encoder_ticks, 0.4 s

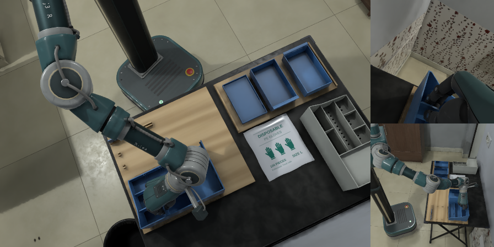R joints 66 38 -92 52 50 -90 145, 592 -431 108, 13 -15 -98, -48 -88 7, 0, tips 15 40 124, 24 53 126, 6 54 125, -10 42 56, -22 42 51. Torso joints 784. Base. Camera 722 -353 1004, -27 15 -95, 73 67 -10
2796,2479,1002,2638,2614,1023,3702,0,15,40,124,24,53,126,6,54,125,-10,42,56,-22,42,51,784,0,0,2048

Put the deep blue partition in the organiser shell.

2787,2465,1002,2612,2610,1035,3699,0,17,55,119,22,44,123,6,48,122,-11,43,56,-21,41,51,784,0,0,2048
